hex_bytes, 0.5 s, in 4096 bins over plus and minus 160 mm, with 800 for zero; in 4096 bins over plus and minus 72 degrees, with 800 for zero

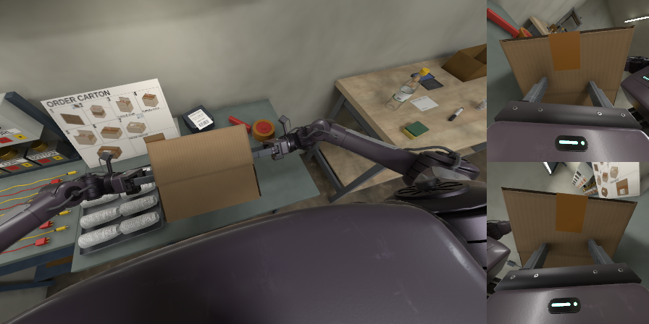R 24 517 328, -96 3 -29, -17 75 64, 80. L -267 517 250, 97 3 24, 18 -75 -64, 80. Base. Head -17 60. Camera 715, 0 87 50, 100 0 0

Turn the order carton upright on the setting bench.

7DF7F37D77F888DBDE4627CF81F82C8178AB41B45D800800800800800
